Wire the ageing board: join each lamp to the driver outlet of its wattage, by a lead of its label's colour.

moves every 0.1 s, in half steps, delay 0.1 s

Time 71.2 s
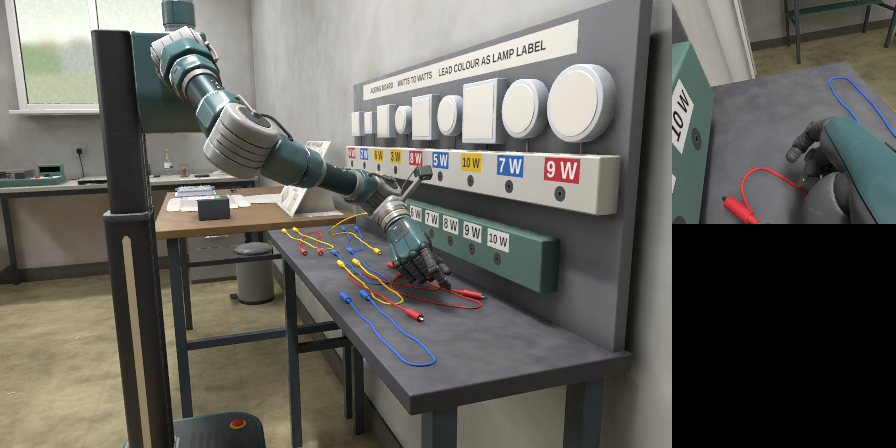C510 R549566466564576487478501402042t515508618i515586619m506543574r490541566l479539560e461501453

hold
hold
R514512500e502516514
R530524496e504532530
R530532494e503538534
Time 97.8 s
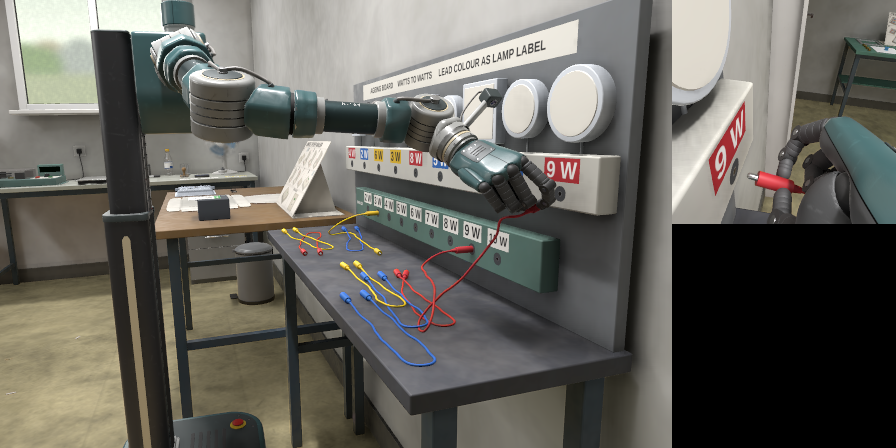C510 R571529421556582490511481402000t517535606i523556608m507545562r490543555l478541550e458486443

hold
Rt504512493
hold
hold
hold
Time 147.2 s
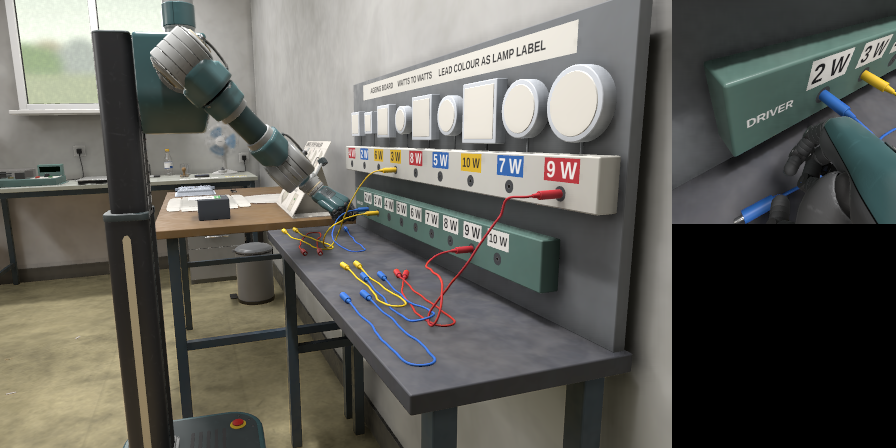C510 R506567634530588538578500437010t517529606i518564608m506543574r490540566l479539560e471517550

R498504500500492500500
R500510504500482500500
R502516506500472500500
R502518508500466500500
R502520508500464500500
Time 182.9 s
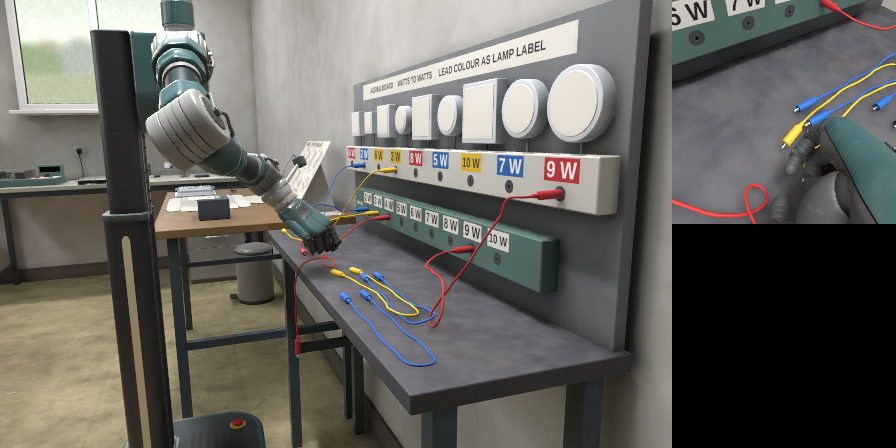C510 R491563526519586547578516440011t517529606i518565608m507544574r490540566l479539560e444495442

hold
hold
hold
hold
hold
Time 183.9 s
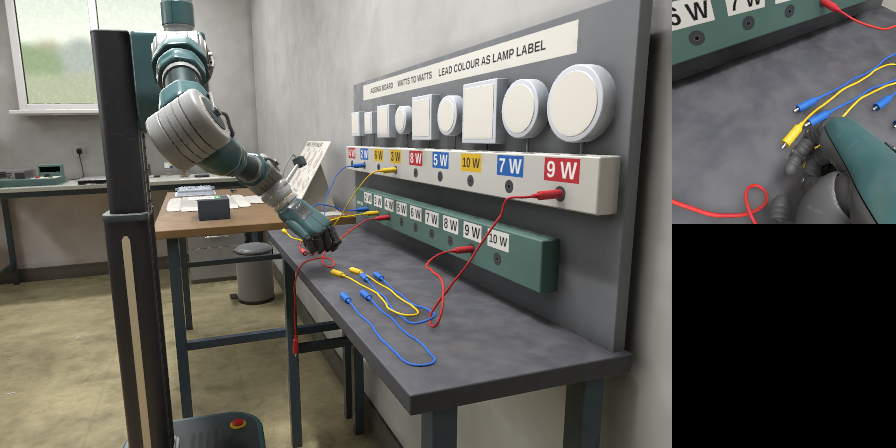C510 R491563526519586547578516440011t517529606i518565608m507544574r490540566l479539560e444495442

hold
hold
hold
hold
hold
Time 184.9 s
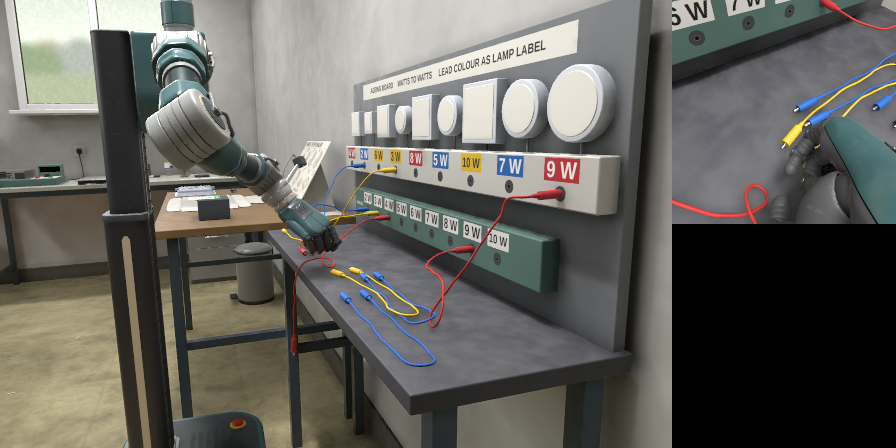C510 R491563526519586547578516440011t517529606i518565608m507544574r490540566l479539560e444495442

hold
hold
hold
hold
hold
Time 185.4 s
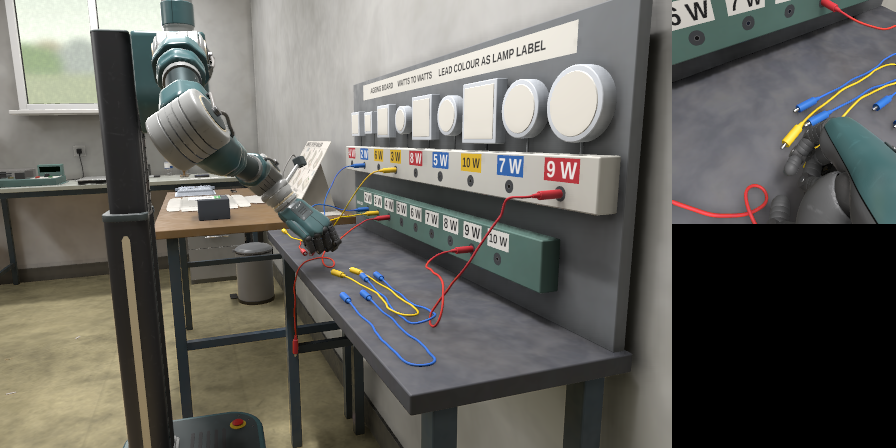C510 R491563526519586547578516440011t517529606i518565608m507544574r490540566l479539560e444495442

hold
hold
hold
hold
R480502488502498498500
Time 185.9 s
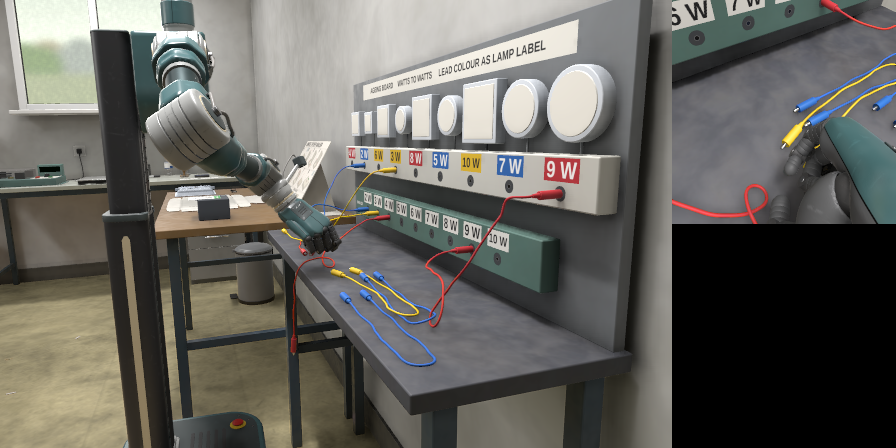C510 R491563526519586547578516440011t517529606i518565608m507544574r490540566l479539560e444495442

R458504475506498496500
R433506461508496492500
R421508455510496492500
R435508465510496494500
R460510479508496494500
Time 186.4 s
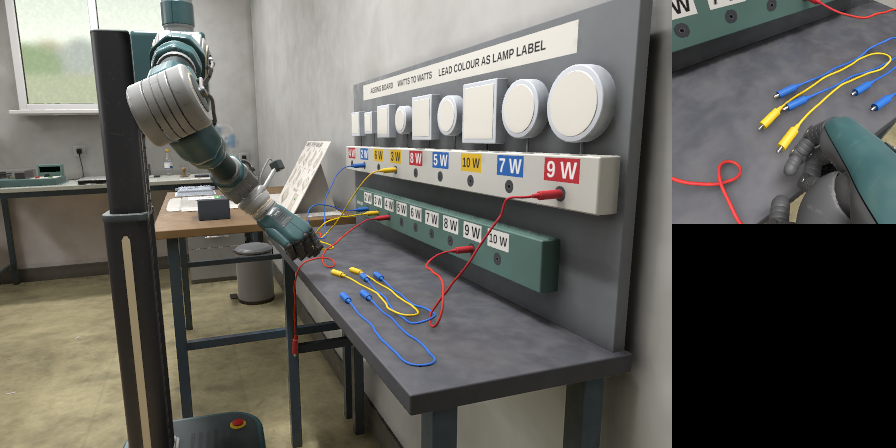C510 R478564518521583552580515442011t517529606i518565608m507544574r490540566l479539560e439484436

R472510484506496496500
R474510484504498496500
R472512486506498496500
R472512488506498496500e476494494
R478516494508496494500e454502493
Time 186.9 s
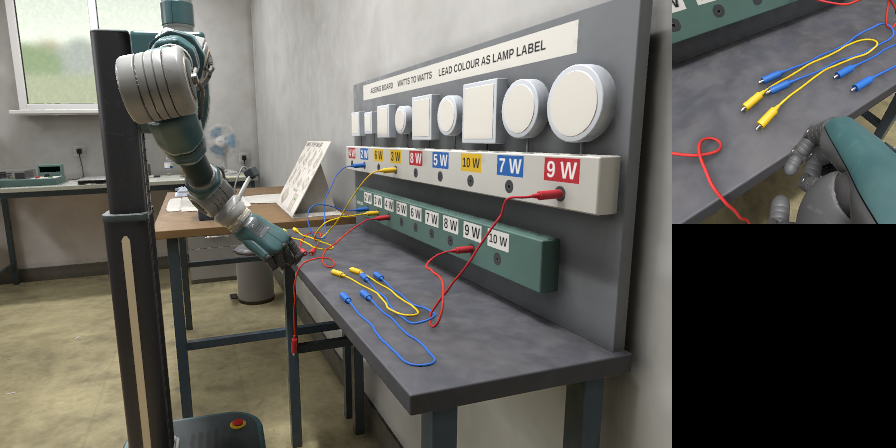C510 R470567513523578558582516445011t517529606i518565608m507544574r490540566l479539560e437479434

R486522498508496494500e430514495
R492526498508496494500e418518499
R492526498508496494500e410522505
R492526498508498494500e404526513
R494526498508498494500e396530524
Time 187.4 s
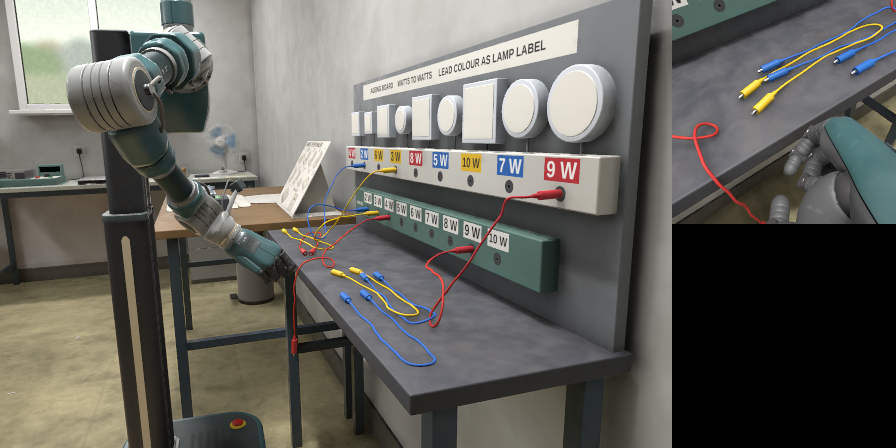C510 R466572512525573564585515449011t517529606i518565608m507544574r490540566l479539560e418483433

R494526500508496492500e392530534
R496524500506498494500e399532542
R498522502506498496500e405534549
R502520504506498494500e401540563
R500520502506498496500e393546584
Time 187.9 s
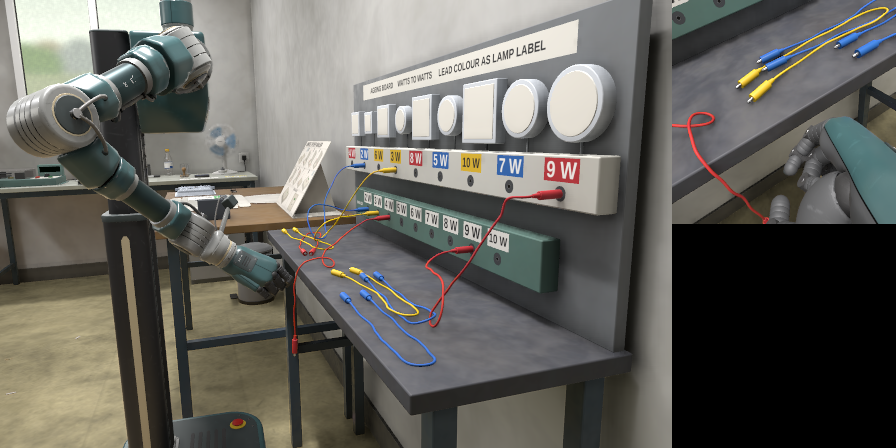C510 R465579512527566570587514453011t517529606i518565608m507544574r490540566l479539560e391491443

R502522502504498496500e386556618
R502522502504498496500e388566656
R496522504506498498500e414562659
R494522506506498496500e456548619
R496532506508496494500e487544588
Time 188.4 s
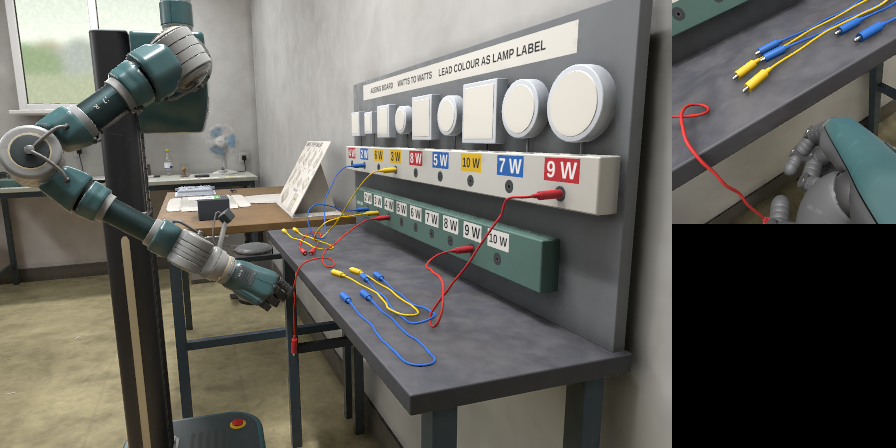C510 R465585512528562574589512455011t517529606i518565608m507544574r490540566l479539560e364506475

R500560508518492488500e519562580
R502584514526490482500e549576563
R502590516528490480500e572576531
R502584512524490482500e584564505
R502570508518492484500e580550495
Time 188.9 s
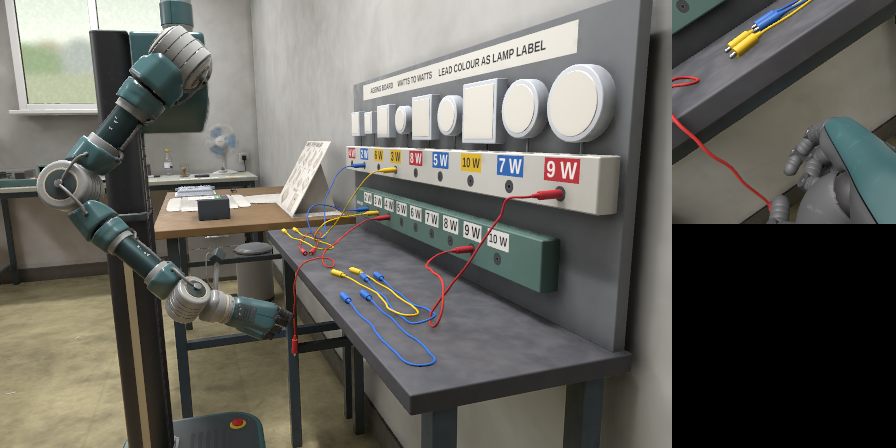C510 R464601516529544585593508464011t517529606i518565608m507544574r490540566l479539560e371523494

R500548506512494490500
R498524504506496496500
R498508502
hold
hold
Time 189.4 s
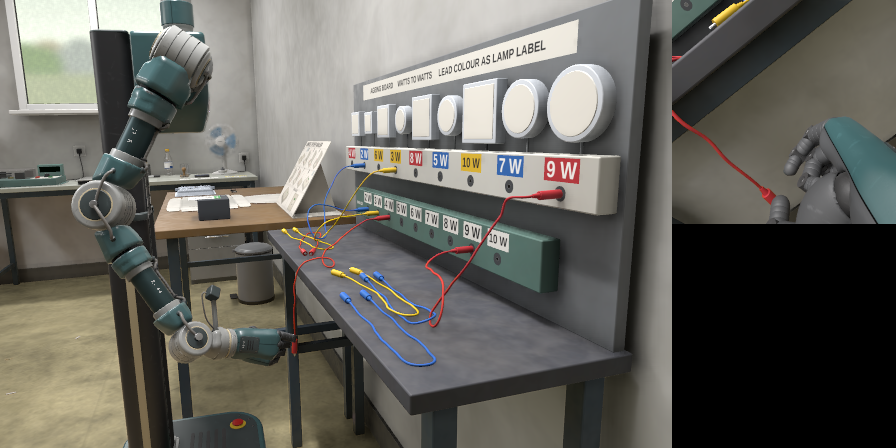C510 R465611517529532590595504469011t517529606i518565608m507544574r490540566l479539560e384531493

R504520502500500502500
R510542500500500504500
R514548500500500506500
R512544500
R508526502500500502500
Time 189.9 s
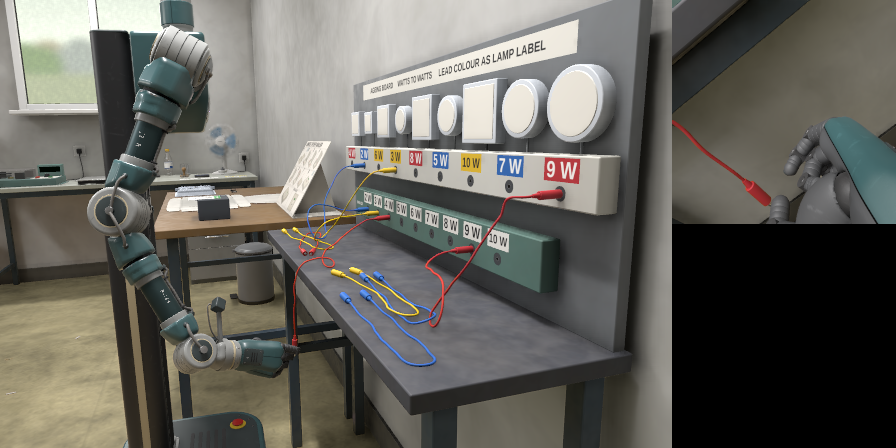C510 R466618517528532590595506469011t517529606i518565608m507544574r490540566l479539560e391534494

hold
hold
hold
R506500516
R512498532
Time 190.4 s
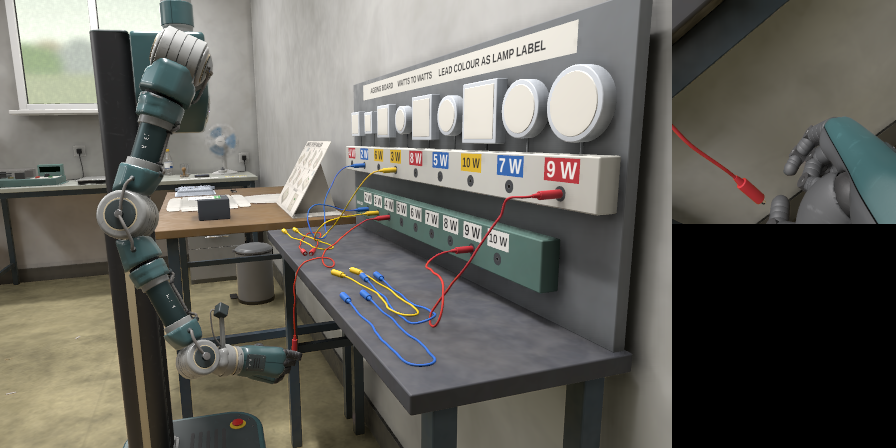C510 R467621517528533590595507469011t517529606i518565608m507544574r490540566l479539560e395536494

R517496544
R515494542502500500500
R513498536
R510502528
R508506522
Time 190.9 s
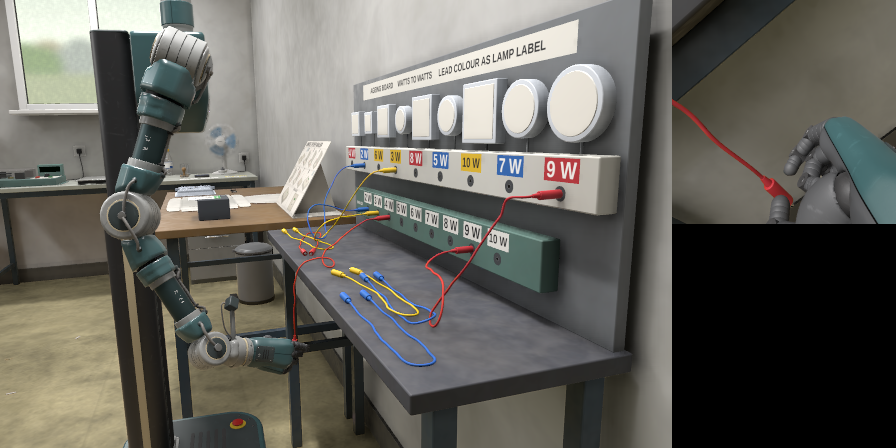C510 R471621527528532591595507469011t517529606i518565608m507544574r490540566l479539560e395536498

R504506518
R502504512
hold
hold
Rt500503500i500497500
Rt501505500i501495500
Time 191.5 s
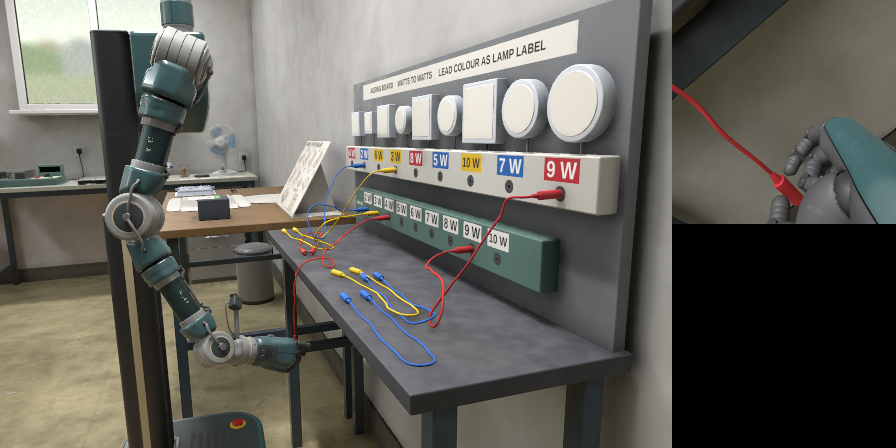C510 R472622530528532591595507469010t517529606i518565608m507544574r490540566l479539560e396537500

Ri501495500
Rt500503500i500495500
Ri500495500
Rt500501500i501495500
Ri500499500
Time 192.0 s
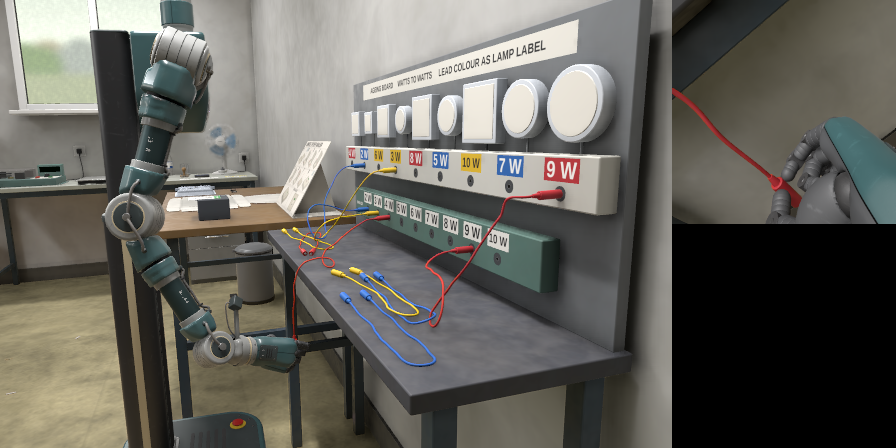C510 R472622530528532591595507469002t517534607i518558608m507544574r490540566l479539560e396537500

Rt500501498i500498498r500500499l500500499
Rt501505497i501495497m500500497r500500497l500500497
Rt501507496i502493496l501500497
Rm500500497r500500497l501501497
Rt500508496i501492496m500500497r500500497l501501497
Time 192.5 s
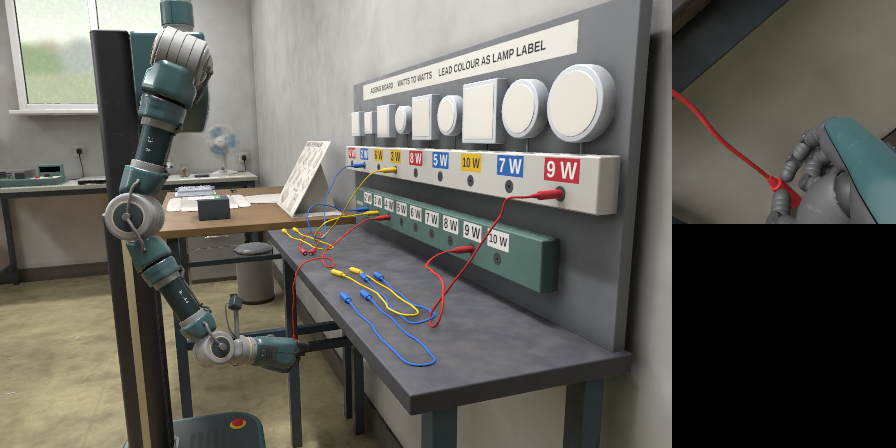C510 R472622530528532591595507469001t518534606i519557608m507544572r490540563l479539557e396537500

Rm500500497
Rm500500497r500500497l500500498
Rt501508496i501491495m500500497r500501497l500500498
hold
Rm500500497r500501498l500501498
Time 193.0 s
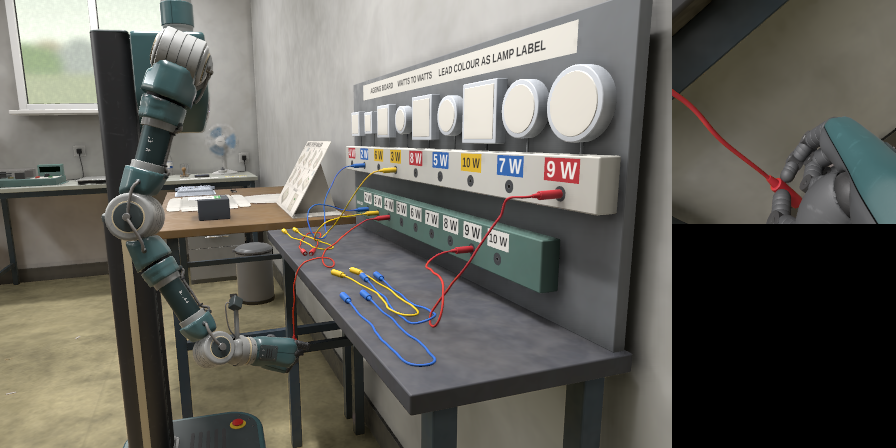C510 R472622530528532591595507469002t517534606i518557608m507544567r490540559l479540553e396537500

hold
Rm500500497r500501498
hold
Rm500501498r500501499l500501499
hold
R502500502
Rr499501499
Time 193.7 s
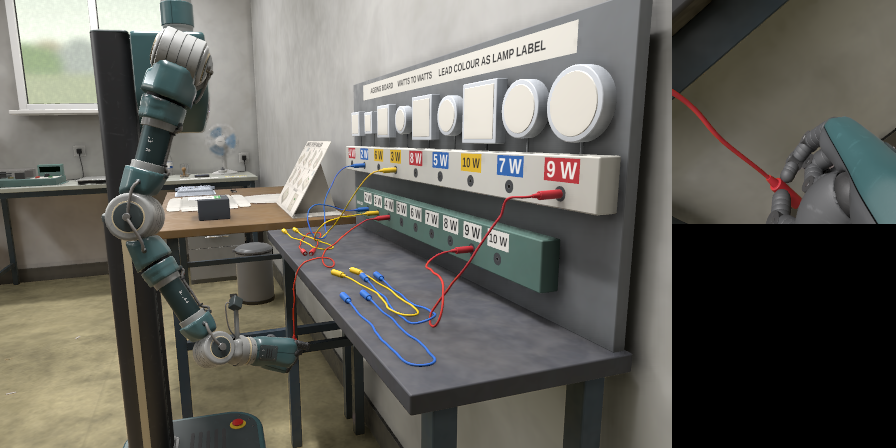C510 R472622530528532591595507469002t518534606i518557608m507545563r490542556l478542551e396537500

hold
hold
Rt501504498i501496498
Rt499500500i500499500r501500500
Rt500499500i500501500
Rt500498500i500502500
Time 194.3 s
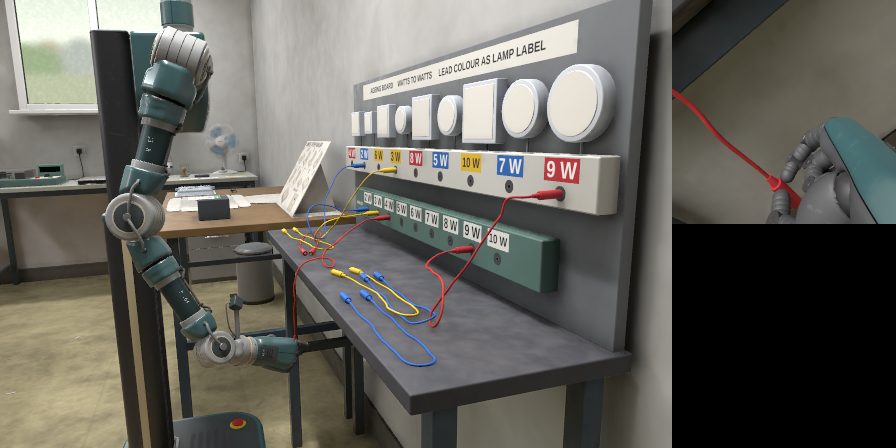C510 R472622530528532591595507469002t518534607i518557608m507545562r490543556l478542551e396537500

Rt500497500i499503500
Rt500494500i499507499m500499505r499500503l500499501
Rt500497500m500498507r499499504l501498505
Rm500498508r500498507l500499504
Rm499500506r500499504l501498504
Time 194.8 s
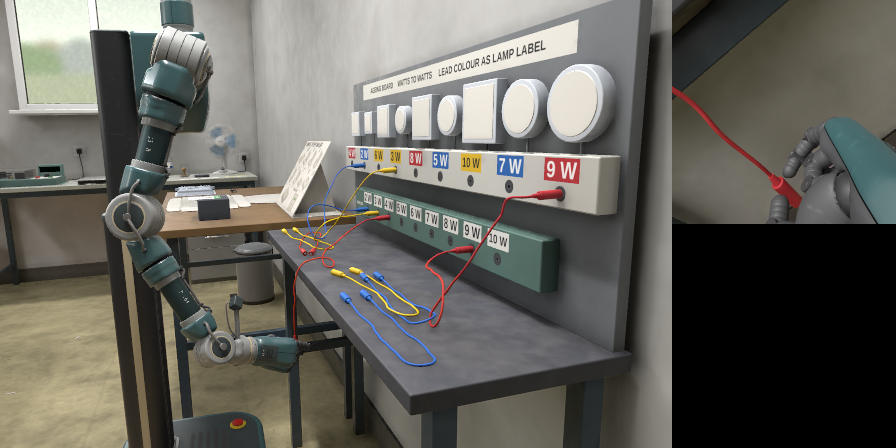C510 R472622530528532591595507469009t518529606i518562608m507544565r490542557l478541552e396537500

Rm499501505r500500504l501498503
Rr500500502l501499503
Rr500500502
R500498504r500500502
R502498506l500500501
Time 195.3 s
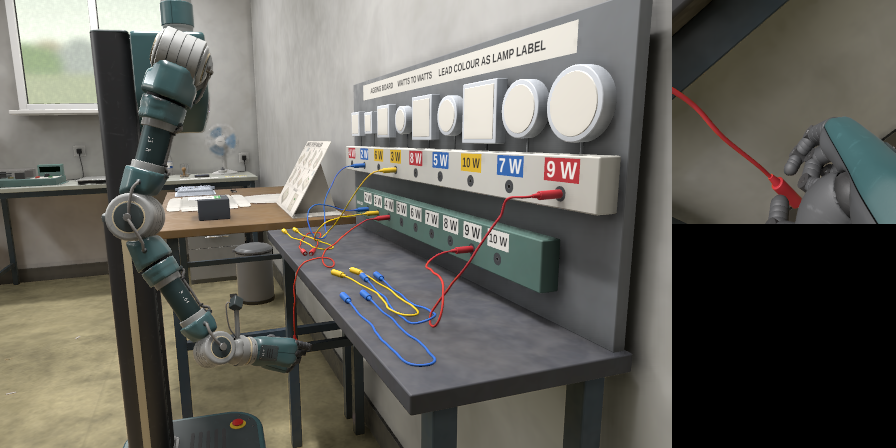C510 R472622530528532591595507469010t518529607i517565608m506543574r490541564l479539558e396537500

R502498508r500499501l500500501
hold
R500500504
Rt500503500i500497500
Rt500505500i501495500
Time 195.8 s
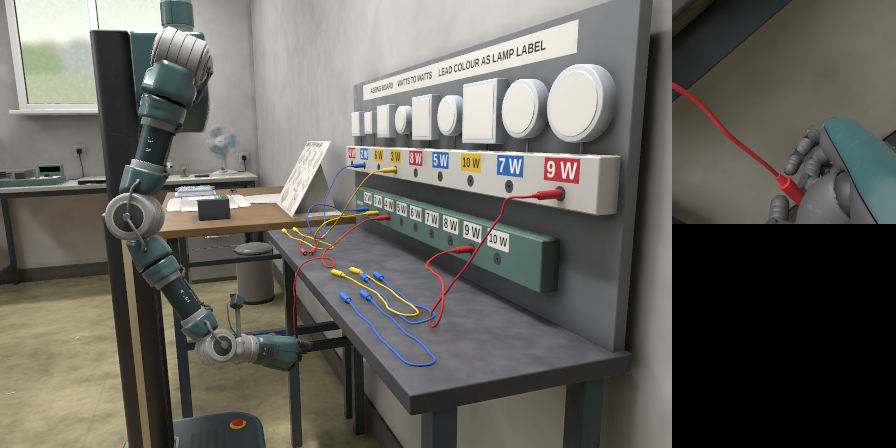C510 R473621531528532591595507469011t518529607i517565608m506543574r490540566l479539559e396537501

hold
Rt500503500i501495500
Ri500495500
Rt500501500i500495500
Rt500499499i500499499
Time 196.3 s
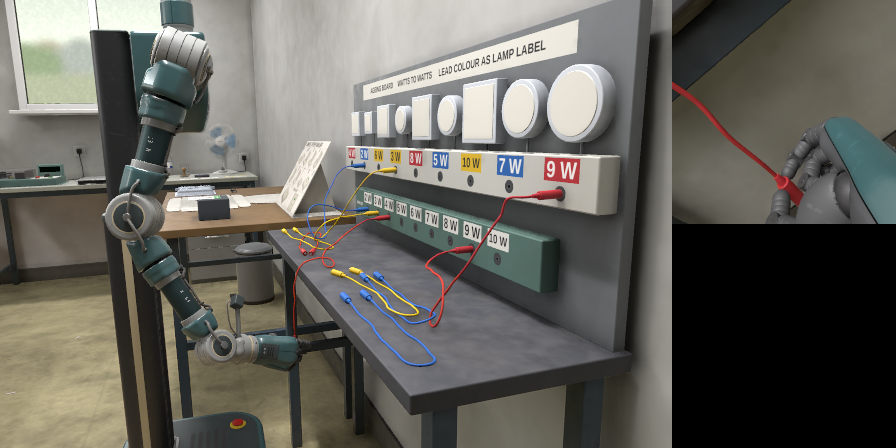C510 R473621531528532591595507469003t518534607i518559608m506544574r490540566l479539559e396537501

Rt501503497i501497497m500500498r500501498l500501498
Rt501506496i501494496m500500497r500500497l501500497
Rr500500497l501500497
Rt500507497i501493497m500500497r500500497l501501498
Rt500507498m500500497r500500497l500500498
